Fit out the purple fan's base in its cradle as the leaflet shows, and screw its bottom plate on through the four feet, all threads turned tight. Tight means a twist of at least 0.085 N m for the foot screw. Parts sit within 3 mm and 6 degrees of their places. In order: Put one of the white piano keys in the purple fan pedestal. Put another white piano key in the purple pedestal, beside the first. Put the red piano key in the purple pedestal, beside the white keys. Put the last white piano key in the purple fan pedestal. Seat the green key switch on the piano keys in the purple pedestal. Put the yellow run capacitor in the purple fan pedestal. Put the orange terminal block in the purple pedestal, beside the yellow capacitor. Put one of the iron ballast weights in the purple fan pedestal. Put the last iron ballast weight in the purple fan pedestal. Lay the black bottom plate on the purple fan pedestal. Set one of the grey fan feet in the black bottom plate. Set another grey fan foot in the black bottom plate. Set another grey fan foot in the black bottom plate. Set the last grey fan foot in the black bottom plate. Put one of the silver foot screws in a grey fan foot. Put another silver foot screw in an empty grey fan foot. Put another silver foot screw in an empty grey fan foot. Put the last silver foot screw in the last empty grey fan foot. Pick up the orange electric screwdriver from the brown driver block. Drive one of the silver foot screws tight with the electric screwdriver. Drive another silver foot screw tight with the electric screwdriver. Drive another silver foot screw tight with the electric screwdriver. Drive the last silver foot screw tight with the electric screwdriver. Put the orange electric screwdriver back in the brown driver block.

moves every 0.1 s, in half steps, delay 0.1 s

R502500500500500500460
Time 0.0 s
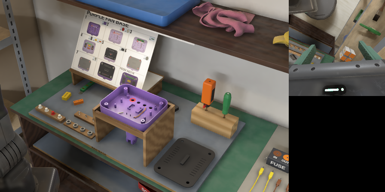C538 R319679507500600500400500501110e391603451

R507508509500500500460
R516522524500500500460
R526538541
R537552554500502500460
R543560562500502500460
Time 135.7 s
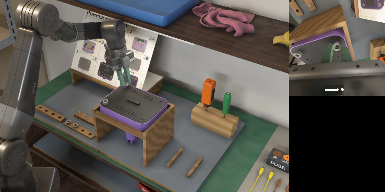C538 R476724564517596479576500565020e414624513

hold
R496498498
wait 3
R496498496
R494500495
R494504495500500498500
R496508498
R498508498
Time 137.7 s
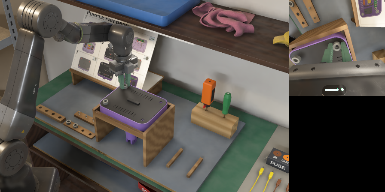C538 R475726564500600500576500565020e417622507

hold
hold
R498500498500500500516
hold
hold
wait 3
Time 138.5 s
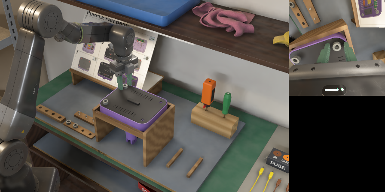C538 R475727564500600500576500565036e418622507

R496486498
R494470497
R482466496
R464478497
R440498497500500498500
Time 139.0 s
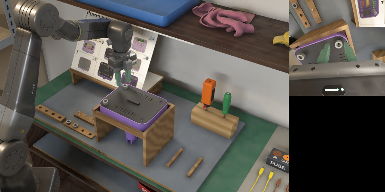C538 R472722563500600500576500565036e416620505

R422518495
R412536492
R411552490
R415562488
R419568487
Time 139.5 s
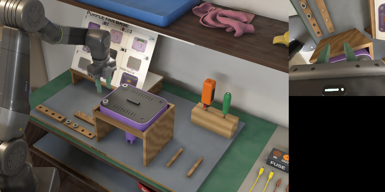C538 R451731562501600500576499565036e406616503

R423572487
R425574485
R427574483
R427574483
R433572486
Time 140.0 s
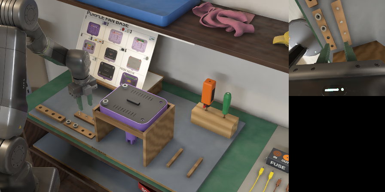C538 R430751559501600500576499565036e400619510

R443570487500502502500
R461562490
R480548494
R492530497
hold
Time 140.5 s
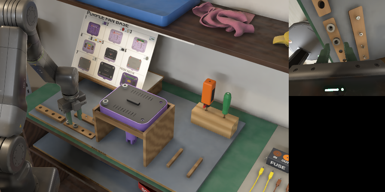C538 R419768556500600499577500564036e396626522

hold
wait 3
R500500498
R502500498
hold
hold
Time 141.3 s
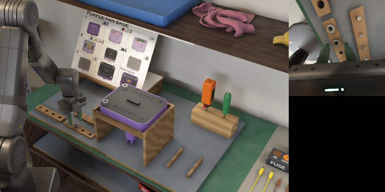C538 R420769556500600500577500564036e396627523

hold
R496512498
R496524498502498500500
R498526500
R500518498
R500510498
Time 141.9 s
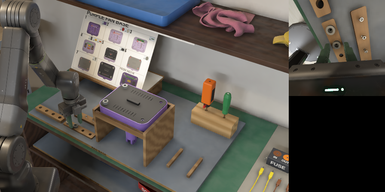C538 R419773557500600500576500565036e397630526

hold
hold
hold
R498498498500500500474
hold
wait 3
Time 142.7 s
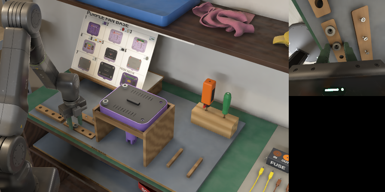C538 R419774556500600500576500565032e397631527

hold
R500488498
R500468498
R504444496
R513422491498500498500
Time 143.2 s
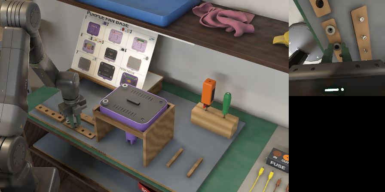C538 R419771556500600500576500565020e397628525

R524410484496500496500
R532406479496500496500
R542406476494500495500
R549408472494500495500
R553412467494500495500
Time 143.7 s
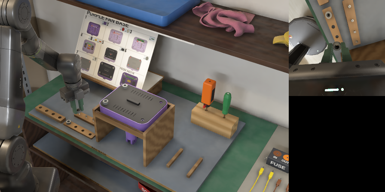C538 R427748552503600498576499565020e396615506

R556416463493500493500
R562422461493500493500
R568430458493500493500
R576444455493500493500
R583460449493500493500
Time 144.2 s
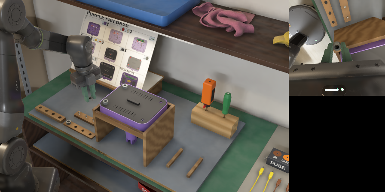C538 R443726542508599492576499565020e397609489

R587474446493500493500
R589488444493500493500
R589496444493500493500
R591500444493500493500
R591500444493500493500
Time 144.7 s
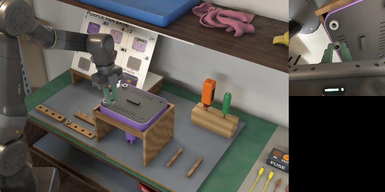C538 R467719528513598486576500565020e404609485

R589498446493500493500
R579502451494500495500
R566508460494500495500
R545514472496500496500
R521520486
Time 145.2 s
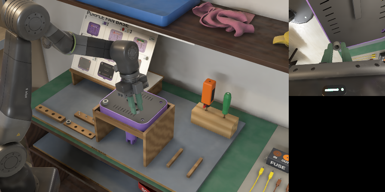C538 R490720514516597480576500565020e415612486

R505518494
R498510498
hold
hold
hold
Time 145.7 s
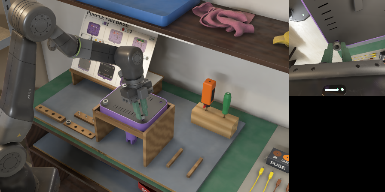C538 R493724512518596479576500565020e418613487

hold
hold
R498498500
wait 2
R498506500
R498512502
R498510502
R498504500
hold
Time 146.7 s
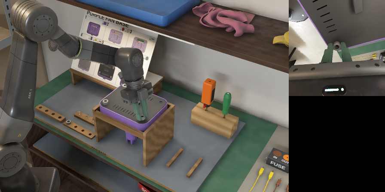C538 R493725513518596479576500565020e419614488

R496500500504500502500
R496500502513500511500
R496500500520500518500
R498500498526500520500
R498500498526500520500
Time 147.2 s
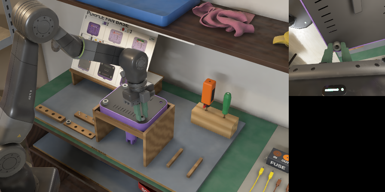C538 R493726513509599490576500565020e420613486

R500500498517500514500
R500502498
hold
hold
hold
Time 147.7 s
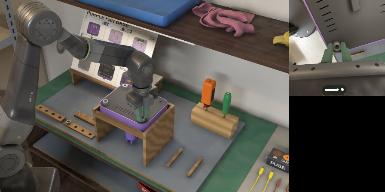C538 R493726513500600500576499564020e423614483

R498500500500500500516
hold
hold
hold
R498496500
R496482500
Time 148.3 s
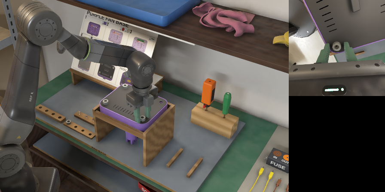C538 R493727513500600500576500564036e423614483

R490468503
R473470514
R455482528
R434494542498500500500
R419500553
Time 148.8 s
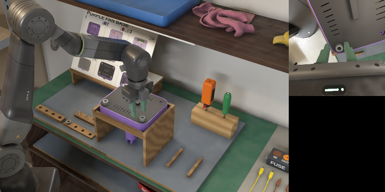C538 R488721516500600500576500565036e418611482

R410502558500498500500
R408500562500498500500
R408498564
R410500564500500498500
R410510560
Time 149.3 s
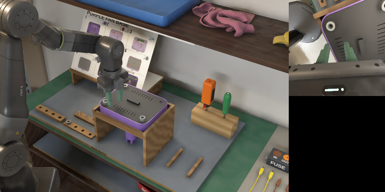C538 R464721532501600499576500565036e406609485

R410524558
R415542552
R419556547
R422564541502500502500
R424570537
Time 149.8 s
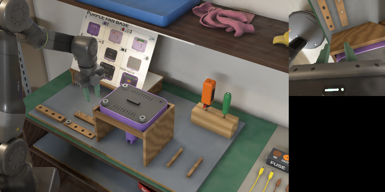C538 R441730548502600499576499565036e399610493

R426574535502502502500
R427574533
R427574533502500502500
R429574532
R442574525
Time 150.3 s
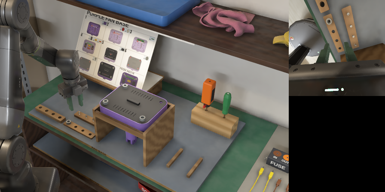C538 R421750558501600499576500565036e394617510

R454572518502502502500
R473560510
R490542503
R498522498
R500506498
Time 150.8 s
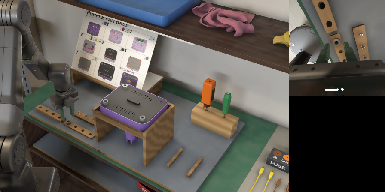C538 R410768563500600500577500564036e390627524

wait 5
R500498498
hold
hold
R500512496500498500500
R500526496
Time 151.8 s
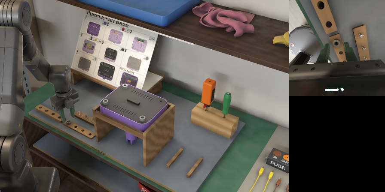C538 R411769563500600500577500564036e390628525

R500528498
R498520498
hold
R500502498
hold
